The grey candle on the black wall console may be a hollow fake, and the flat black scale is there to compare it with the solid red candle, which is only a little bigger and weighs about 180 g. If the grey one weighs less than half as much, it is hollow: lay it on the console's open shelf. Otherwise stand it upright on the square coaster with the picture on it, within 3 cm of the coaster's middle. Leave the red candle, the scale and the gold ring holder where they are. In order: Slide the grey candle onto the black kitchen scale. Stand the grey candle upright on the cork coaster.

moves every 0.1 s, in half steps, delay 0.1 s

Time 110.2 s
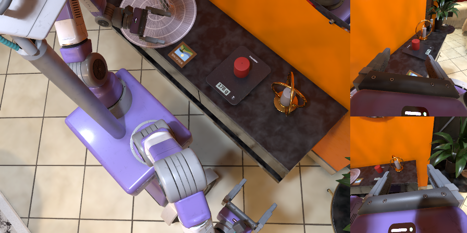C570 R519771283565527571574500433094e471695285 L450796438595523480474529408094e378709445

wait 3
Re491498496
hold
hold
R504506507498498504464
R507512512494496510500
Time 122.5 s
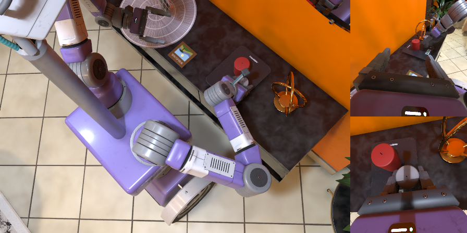C570 R519832394544577546573500431049e515795296 L450796438595522480473529408094e378709445

R455470519500488500500e511496524 L451482507
R422480533500478500500e511506547 L440478509
R409490555500470500500e515510565 L437478511
R411498570500468500500e515510582 L435478512
R412502576500466500500e510508589 L435478512
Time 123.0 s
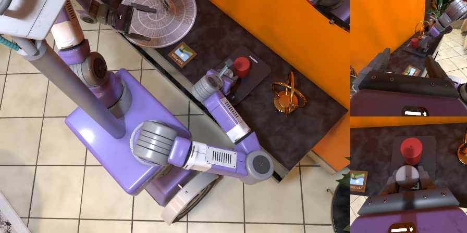C570 R502827403535577553584500445049e518794305 L435791440595523480474529408094e372705439

R412504576500466500500e504506590 L437478511
R415504577501466502500e498506589 L449482508
R415504577501466502500e494502589 L465488507
R414504575500466500500e488502588 L483494503
R414504575502468499500e481502587
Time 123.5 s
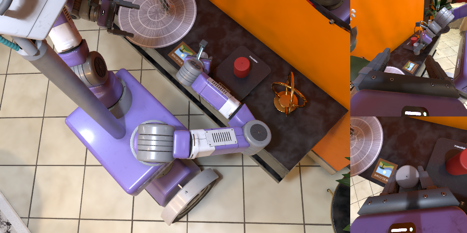C570 R481828422518577561596500471049e519796330 L422786442595523480474529408094e367701433

R418512570501474502500e483488586 L500500500
R428520563501482502500e482478582
R447520544500490500500e482486561
R467516526e488488539
R484510512e497482523
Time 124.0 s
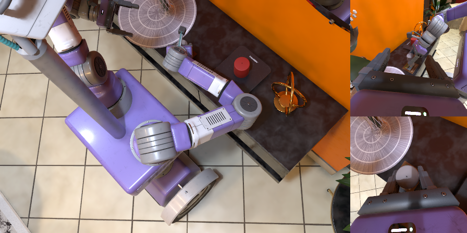C570 R460832439505577564600500492049e513793352 L422786443595522480474529408094e366701433

R496502505e503480512
R498500501e503488505
hold
hold
hold
R502504499
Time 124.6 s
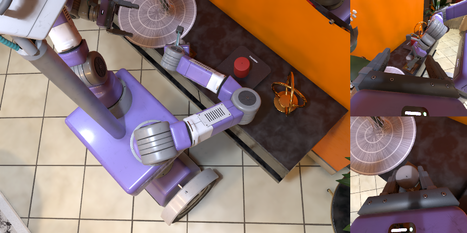C570 R458833441505577564600500492049e513790356 L422786442595522480474529408094e366701433

R500508500
R500510500
R500510500500500500527
hold
R500502500
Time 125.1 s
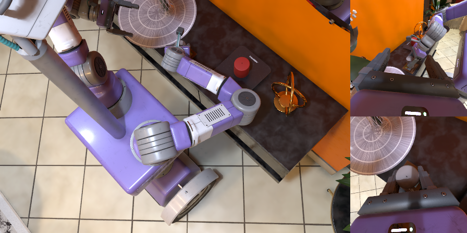C570 R458835441505577564600500492049e513791355 L422786442595523480474529408094e366701433

R500502500
hold
hold
hold
hold
R500490493
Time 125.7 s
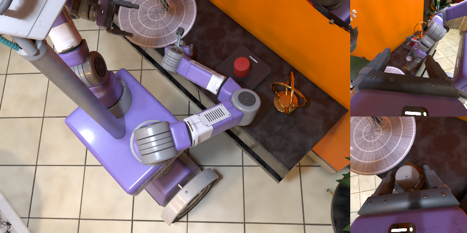C570 R458836441505577564600500492076e513791355 L422786442595522480474529408094e366701433

R499480482
R497466471
R496454461
R496446449
R497444442e517480477
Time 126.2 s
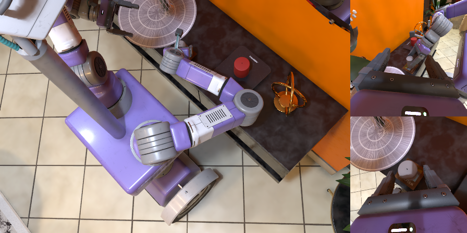C570 R458829435505577564600500492076e515788353 L422786442595522480474529408094e366701433

R495448443
R495454447500500500500
R496466461
R498478476
R500490488
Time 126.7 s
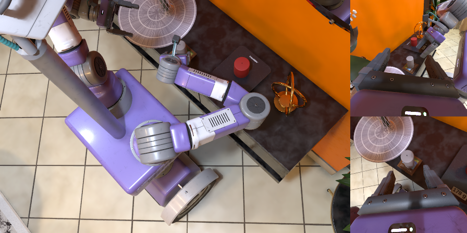C570 R457816421505577564600500492076e519782348 L422786442595522480474529408094e366701433

hold
hold
hold
hold
hold
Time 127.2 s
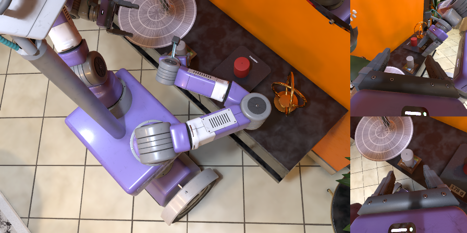C570 R457814419505577564600500492076e519781348 L422786442595523480474529408094e366701433

hold
hold
hold
hold
hold
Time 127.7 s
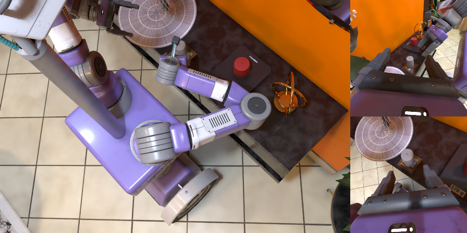C570 R457815419505577564600500492076e519781348 L422786442595522480474529408094e366701433

done
